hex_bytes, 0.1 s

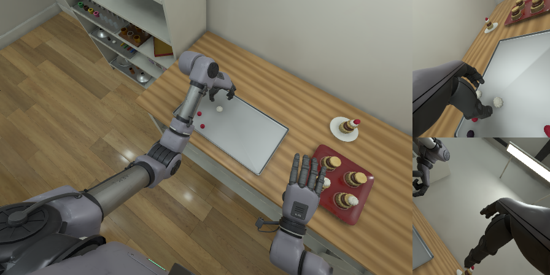R 271 522 92, 44 43 78, -7 -86 51, 96, tips 15 -12 123, 26 105 124, 5 106 125, -16 106 122, -40 102 103. L 62 621 425, 0 100 0, -98 0 -22, 55, tips 15 -12 124, 24 -82 125, 5 -82 125, -11 -40 66, -27 -37 59. Base. Camera 1525, 0 93 36, 100 0 0

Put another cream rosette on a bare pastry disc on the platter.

8008008008008008000008008008008008008008008008008008008008008008008008008008008008006BE8008008008008008008008008008008008008008008007FE7F47FC
